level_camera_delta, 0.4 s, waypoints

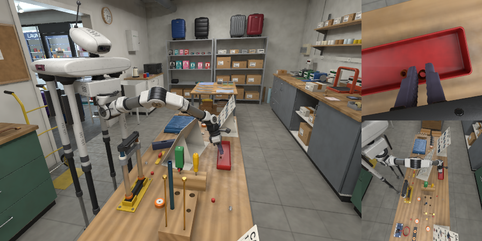R 240 606 1042, 33 94 -9, -22 -2 -98, 13. Base. Camera 685, -1 35 94, 100 3 0

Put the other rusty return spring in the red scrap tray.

R499513499500500500487 B500500500
